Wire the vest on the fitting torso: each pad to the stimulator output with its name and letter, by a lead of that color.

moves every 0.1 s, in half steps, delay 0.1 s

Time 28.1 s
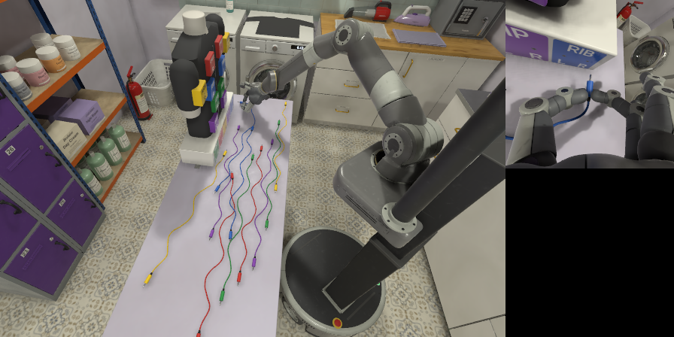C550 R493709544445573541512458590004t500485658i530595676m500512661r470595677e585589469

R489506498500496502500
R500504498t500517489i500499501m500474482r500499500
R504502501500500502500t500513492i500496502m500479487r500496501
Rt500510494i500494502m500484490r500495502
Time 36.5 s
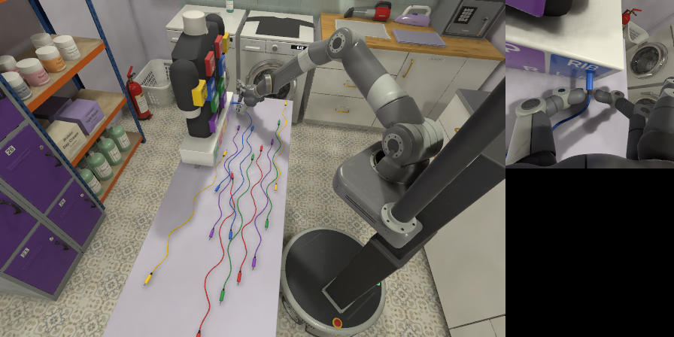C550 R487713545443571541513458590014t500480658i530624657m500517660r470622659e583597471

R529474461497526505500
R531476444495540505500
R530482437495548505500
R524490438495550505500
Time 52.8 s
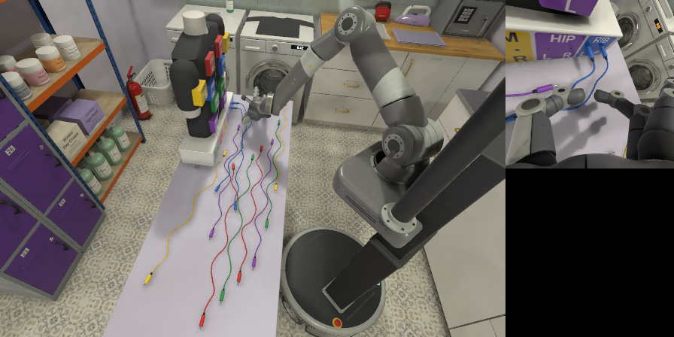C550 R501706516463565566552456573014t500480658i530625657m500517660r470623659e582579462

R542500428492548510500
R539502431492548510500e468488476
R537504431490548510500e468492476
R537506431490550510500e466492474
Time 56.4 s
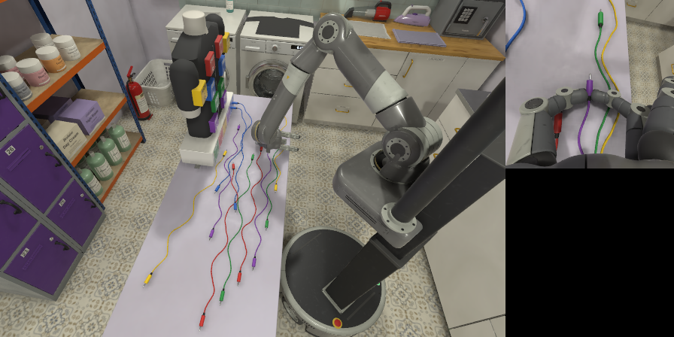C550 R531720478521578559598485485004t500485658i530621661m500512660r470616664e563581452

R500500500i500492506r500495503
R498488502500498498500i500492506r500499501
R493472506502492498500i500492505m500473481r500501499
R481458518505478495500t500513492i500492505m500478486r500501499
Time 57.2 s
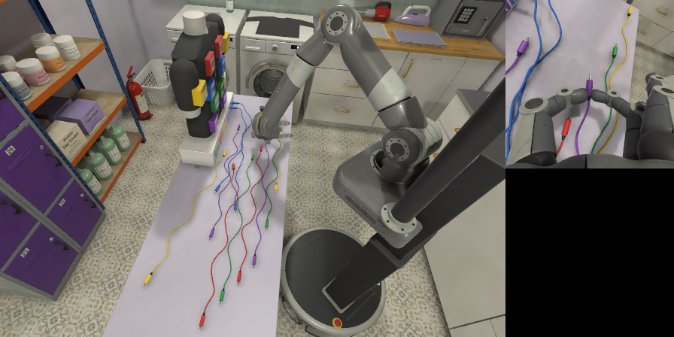C550 R524709486509574567597478511004t500485658i530601674m500512661r470605672e567574451

R458484552508454490500t500514491i500496501m500476484e522500516
R460488551508454490500t500516489i500497501m500474481r500502499e524504519
R464494550508454490500t500518488i500499500m500472479
R465496548508454490500i500498501
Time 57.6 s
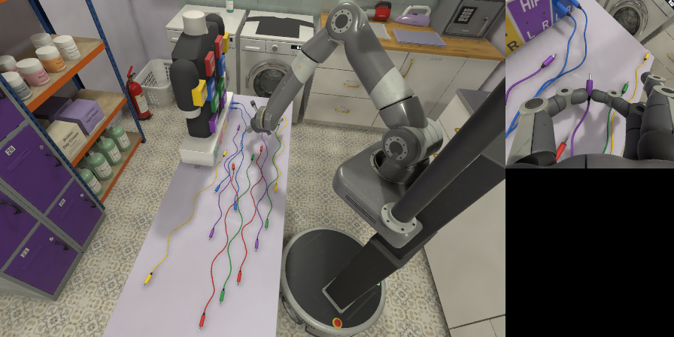C550 R514706498491570571585468542004t500485658i530597675m500512661r470606672e572574454

R465498546508456490500
R464502544508454490500i500497501
R464504544508454490500
R466506544509454492500
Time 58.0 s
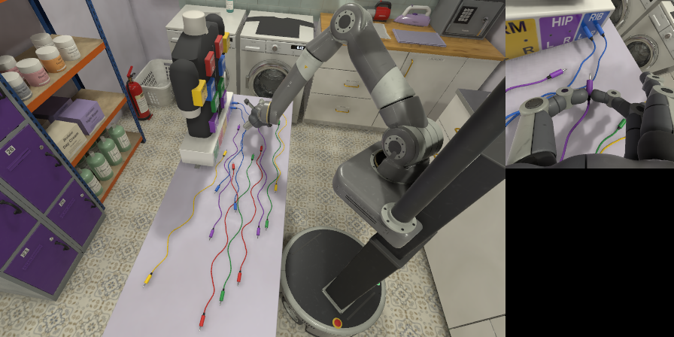C550 R505706508473567569563458565004t500485658i530595676m500512661r470608671e577576458

R465506540507454492500e532518528
R465506538506454491500e530520526
R462508534508454490500e525522523
R461510530508454490500
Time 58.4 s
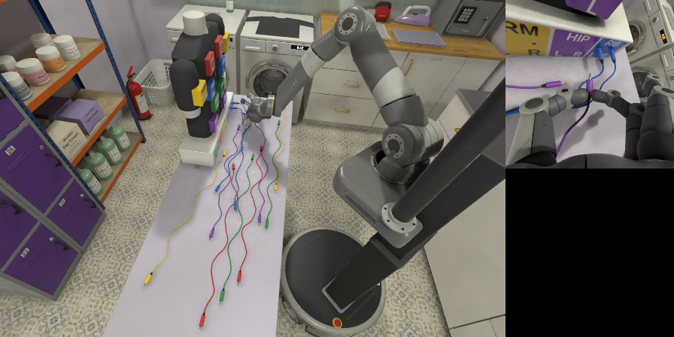C550 R497707516455566561535450580004t500485658i530594676m500512661r470608670e582579463

R463512528506458491500
R466512521503470493500
R470512512502484498500
R480506504
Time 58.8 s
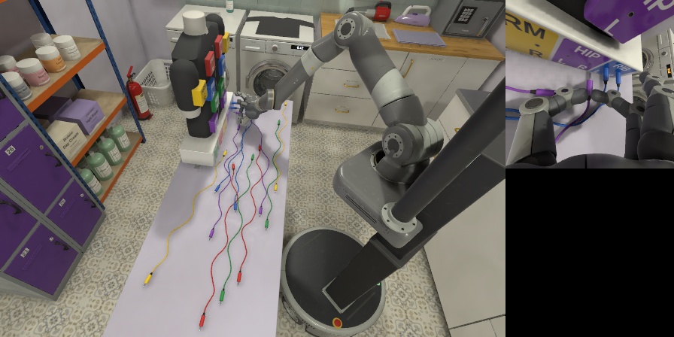C550 R489710521445567550509446583004t500485658i530594676m500512661r470608670e584584466

R494502501500498500500t500516489m500473481
Rt500513491i500497501m500478485r500498501
R500500502500500502500t500510494i500494502m500483489r500497502
Rt500508495i500497501m500485491
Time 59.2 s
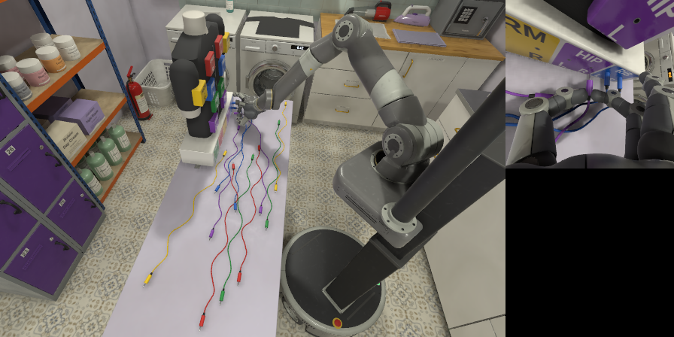C550 R487710522444567549508445583004t500485658i530593677m500512661r470607671e583586466

R500500500i500500501r500498501
Ri500503499r500501499
R496500499500500498500
R490500500499502496500t500509494i500502499r500500499
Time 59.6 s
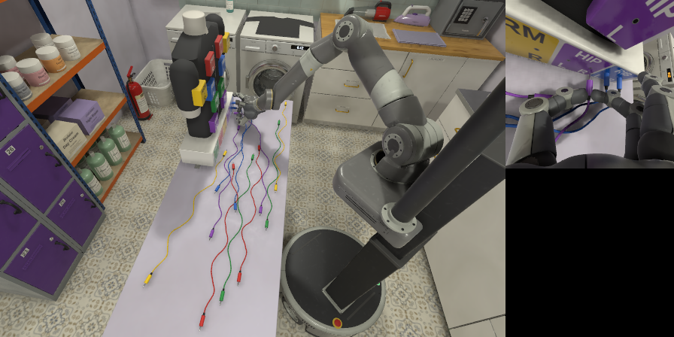C550 R487710522444567549508445583004t500485658i530592677m500512661r470605672e583586467

R488500500499502496500r500497501
R492498500500502498500m500485490r500496502
R494500501r500494503
R488498502r500494503
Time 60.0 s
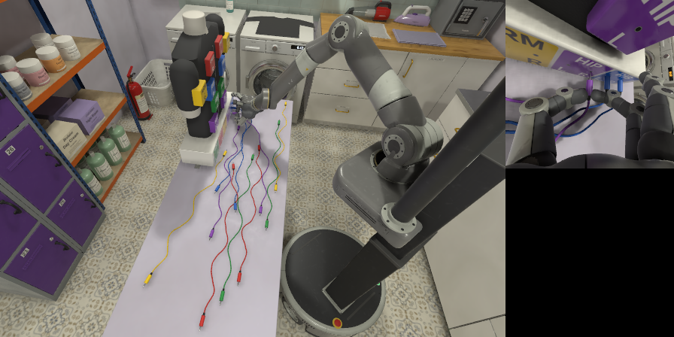C550 R485710522446568550508445583004t500485658i530594677m500512661r470603673e579585465

R488500500
R494500501500500498500r500496502
Rt500510494m500483489r500496501
R496500501500500500500t500512493m500480488r500497501
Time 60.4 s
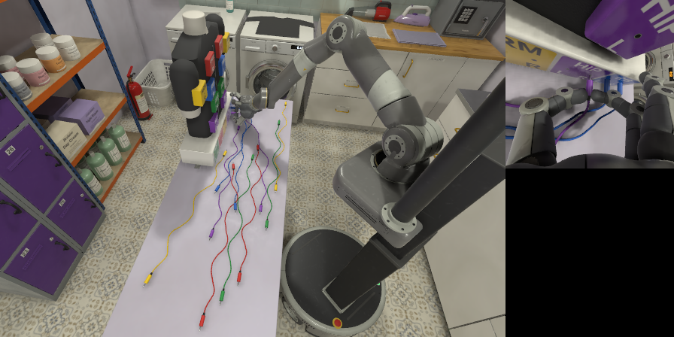C550 R484710522446568550508446583004t500485658i530594676m500512661r470597675e577586464

Rt500511493i500499500m500481488r500498501
Rt500512493
Rt500514491i500501500m500478485
R496500499t500515490i500501500m500475483
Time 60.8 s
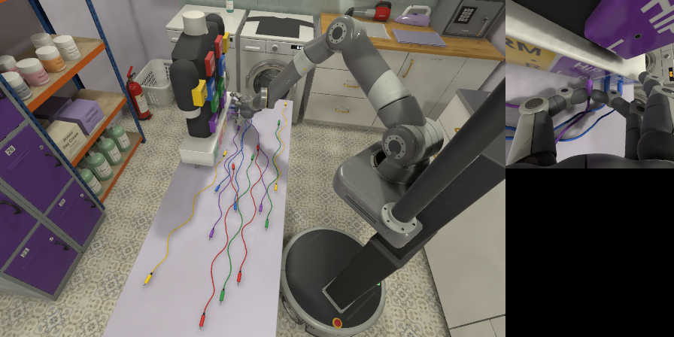C550 R483710522446568550508446584004t500485658i530593677m500512661r470594677e577586464

R494500499t500517489m500473480
R492500500t500519487m500470477
R490500500
R492500500m500470478
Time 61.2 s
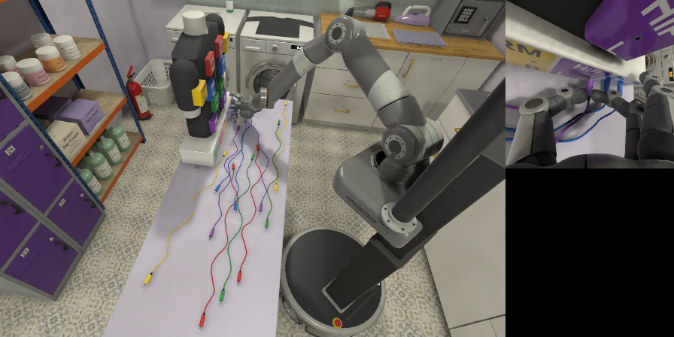C550 R483710522446568550508446584004t500485658i530595676m500512661r470594677e576586463

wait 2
R498500500
R500500500
hold
Rt500518488m500472480
Rt500515490i500496501m500477484r500497501
Rt500511493i500494502m500482489r500495502
Rt500507495i500497501m500488493r500497501
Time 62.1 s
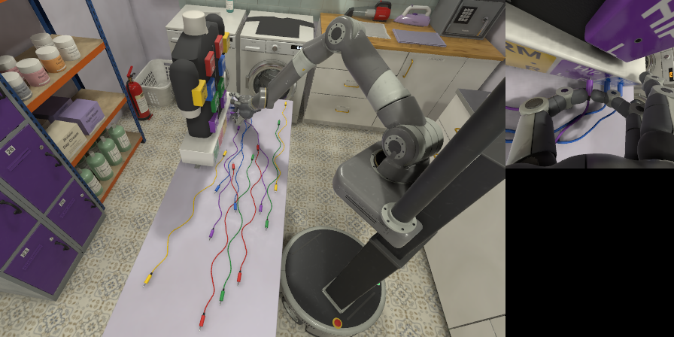C550 R483710522446568550508446583004t500485659i530594677m500512661r470594677e576586463

Rt500503499i500502500m500496498r500501500
Rt500499500i500504499m500501500r500503499
Rt500498500m500502500r500503499
Rt500496500m500504500
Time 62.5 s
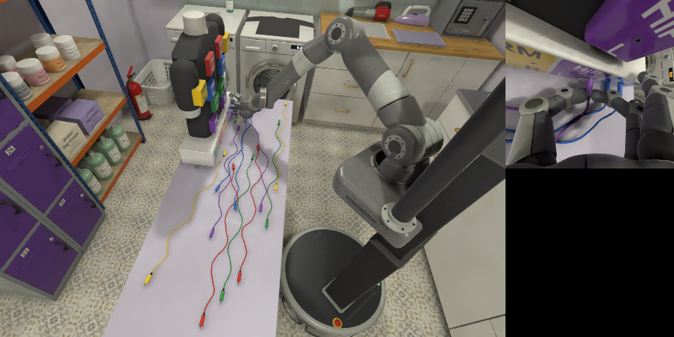C550 R483710522446568550508446583004t500484659i530593677m500512661r470593677e576586463

Rt500495500m500505500
Ri500516492r500516492
Rt500499499i500519490r500519490
Ri500517490r500517490
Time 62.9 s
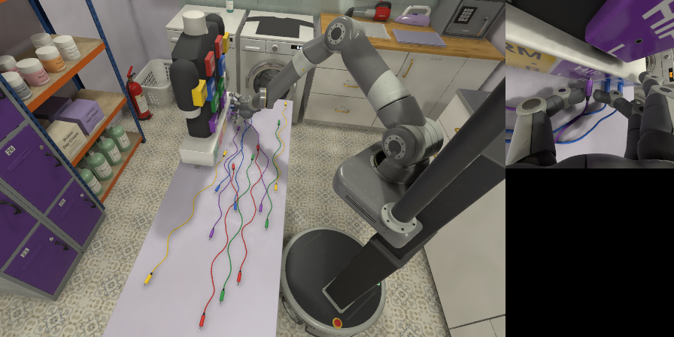C550 R482710522446568550508446584013t500480659i530596676m500516661r470596676e576586463

R505504503500500502500i500511492m500500499r500512492
R509508504501502504500i500508494r500509493
R511512506501502504500i500511491r500511491
R509510506499502504500i500509492r500508493
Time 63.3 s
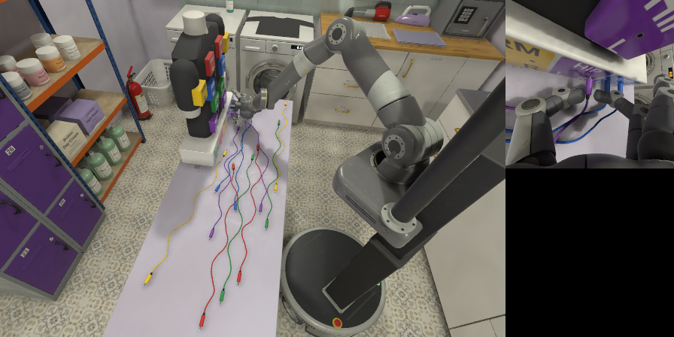C550 R483711523446567550509445583013t500480658i530615665m500517660r470616665e578587465

R505506503r500506494
R502502502500500502500
hold
hold
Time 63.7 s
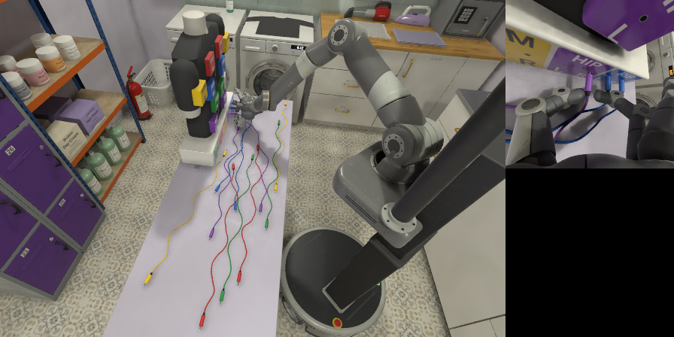C550 R484713524445566551511446583013t500480658i530624657m500517660r470623658e580589467

Rt500504500i500501500m500496500r500501500
Rt500505500m500495500
hold
Rt500501500m500495500
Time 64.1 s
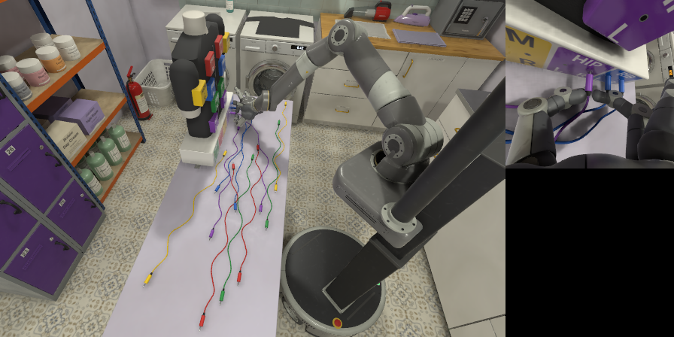C550 R485713524445566550511446583007t500483658i530625656m500513660r470626656e580589467

Rt500498500m500495500
Rt500499500m500499500
Rt500507496i500498502m500490494r500498502
Rt500514493i500494505m500482488r500494505
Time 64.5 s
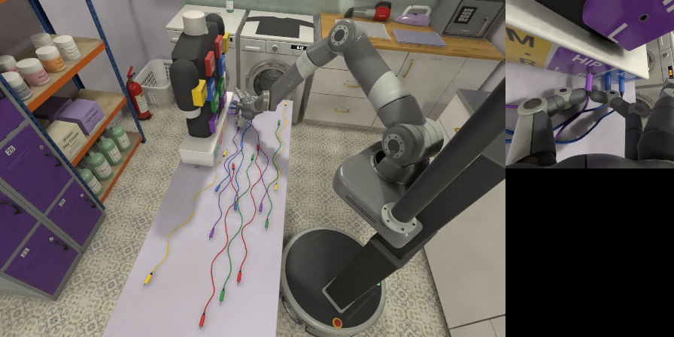C550 R485713524445566551511446583004t500483658i530625657m500510660r470625657e580589467

Rt500518490i500492507m500476483r500491508
R498498498i500492507m500476483r500491507
R496498499t500516490i500492506m500475482r500492506
R489498498t500517489i500492506m500473481r500492506
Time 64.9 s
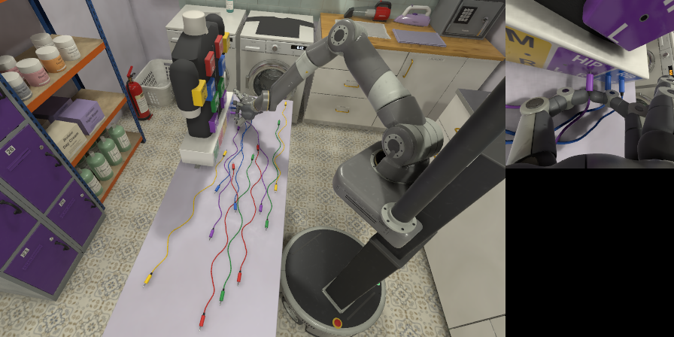C550 R484713524445566550511446583000t500486657i530617664m500509659r470616665e580589467

R481498498i500492505r500492505
R477498499i500492505r500492505
R473498497
R475498497i500493504r500493504
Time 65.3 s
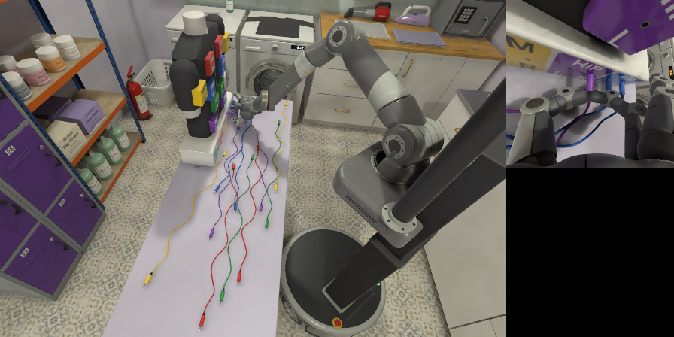C550 R483713524445566551511446583000t500487656i530607670m500509658r470606671e579590466

R474496493i500493504r500494503
R472498494
R476496495i500496502r500496502
R489494496t500516491i500497501r500496502
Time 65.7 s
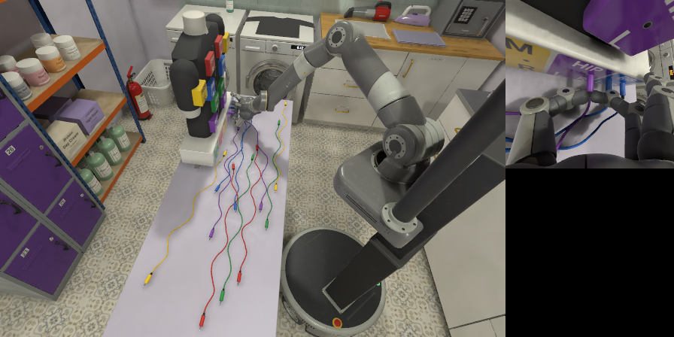C550 R483713524445566551512446583000t500487656i530600674m500509658r470600674e578590466

R502494498
R504494499i500497501r500497501
R504496499t500517490i500497501r500498501
hold
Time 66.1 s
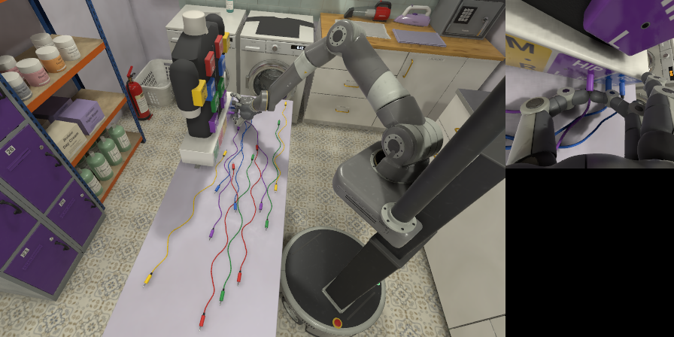C550 R483713523444566550511446583000t500487657i530597675m500509659r470596676e579590467

R502496500
R502496502r500499500
Rt500511493i500507497m500480487r500507496
Rt500499498i500520489m500497496r500520488
Rt500491501i500522486m500510501r500522486
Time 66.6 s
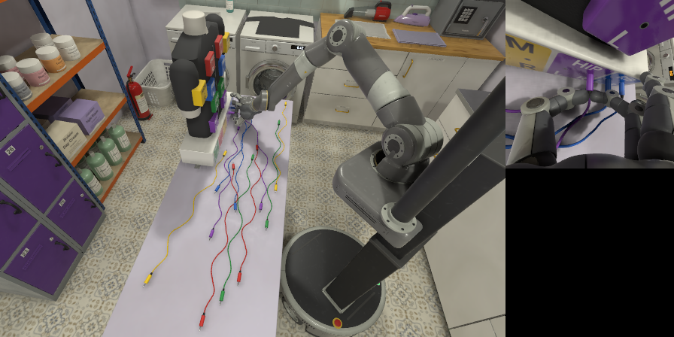C550 R483713524445566550511446583000t500487657i530596676m500509659r470596676e579589466

R502498500t500490501i500520486m500512501r500519487
R502500498t500491501i500514489m500512501r500513490
Rt500495501m500506501
Rt500499500m500501500r500505496
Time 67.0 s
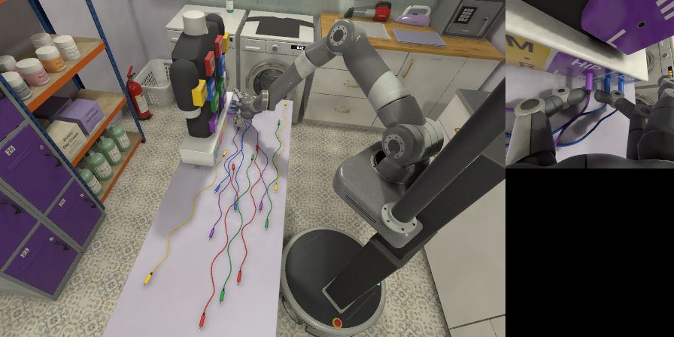C550 R483712524445566551511446583014t500480658i530618662m500518660r470617662e579589466

R500498500r500503498
R509492494498504500500
R518484488496510503500
R521480481491522506500
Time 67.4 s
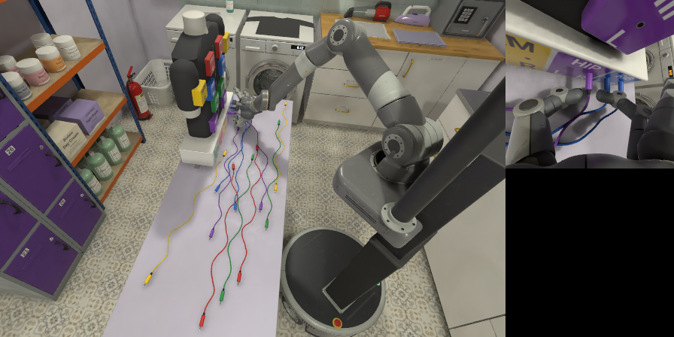C550 R484712523445566551512446583020t500477658i530624657m500521660r470625656e579588466

R520478479486534509500
R517484472482540510500
R514486469484540510500e481472475
R513490465484540510500e481476475
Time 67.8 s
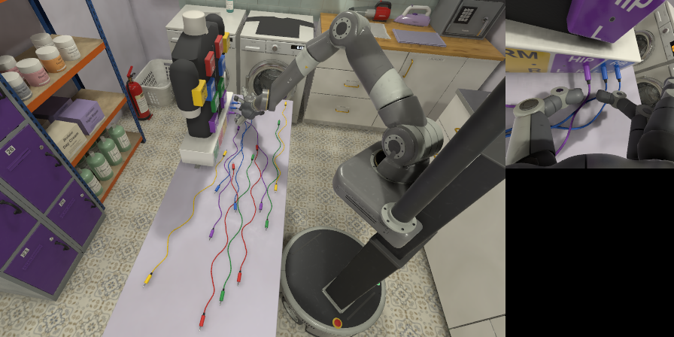C550 R489708518453568556534456583020t500477658i530624657m500520660r470625657e578581462

R510496461484540510500
R506500458484540510500
R501504455484540510500
R501506455484540510500
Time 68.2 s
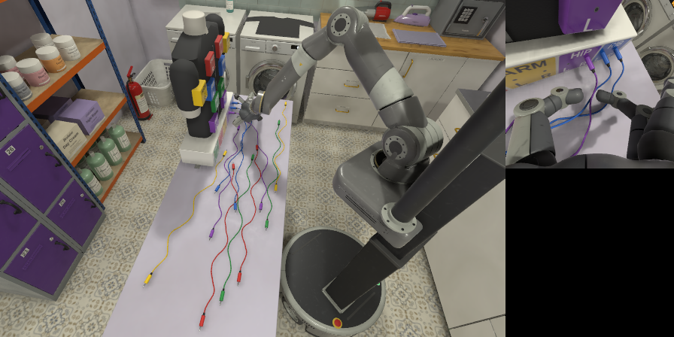C550 R491706510464572559561470573020t500477658i530624657m500520660r470625657e573577457

R501506455484538510500
R504510458486530509500
R507516466491522506500
R506512480494512501500
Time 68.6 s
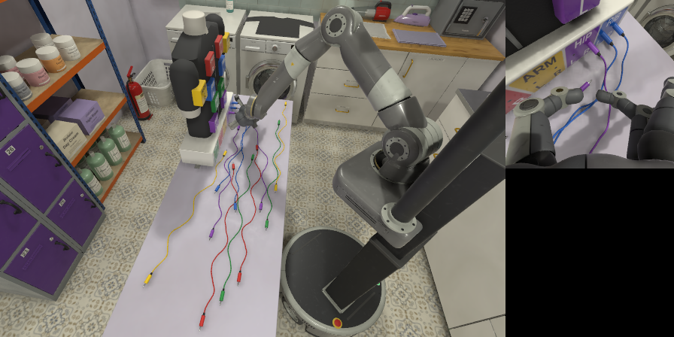C550 R492708501475577559581483556020t500477658i530624657m500520660r470625657e568576453

hold
R500498500500500500500
hold
hold
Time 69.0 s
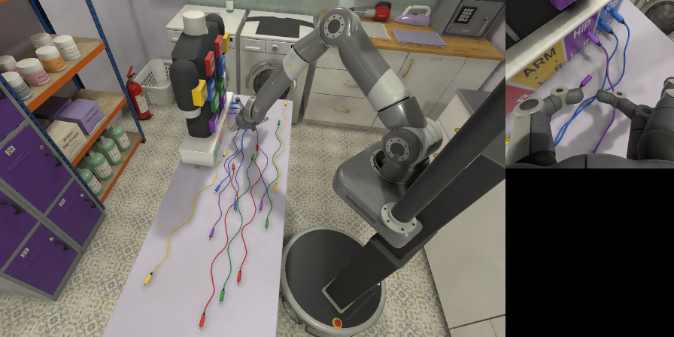C550 R493710498477578558584485552020t500477658i530624657m500520660r470625657e567576452

R489522517500504500500e490528512
R480542531500508500500e479552519
R479546529500506500500
R488536519500504500500
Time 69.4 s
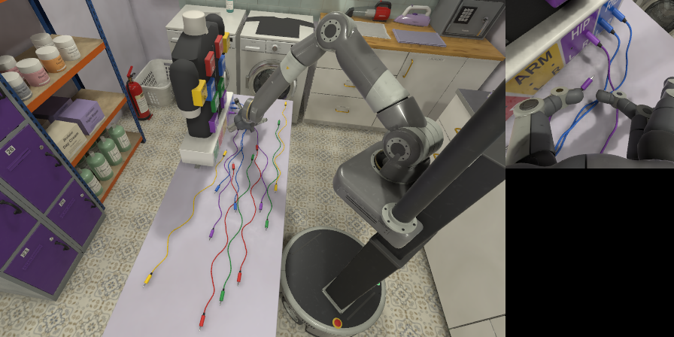C550 R491714502479578559586485549020t500477658i530624657m500520660r470625657e565582454

R496524509
R499516504
R500508500
hold
